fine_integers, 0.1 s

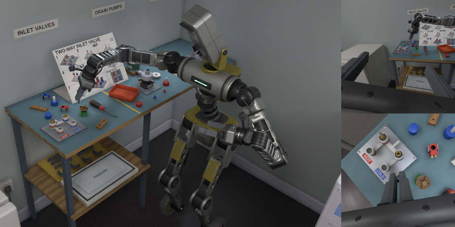R 474 -467 149, 38 -21 -90, -50 -86 0, 6. L 388 229 304, 29 -96 -7, -91 -25 -34, 110. Base. Camera 1413 818 1154, -66 -50 -57, -64 76 8
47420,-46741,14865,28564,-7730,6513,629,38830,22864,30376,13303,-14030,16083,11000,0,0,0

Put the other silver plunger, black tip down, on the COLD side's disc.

48377,-47769,15661,28485,-7731,6597,46,38798,22861,30398,13297,-14030,16082,11000,7,-1,-1
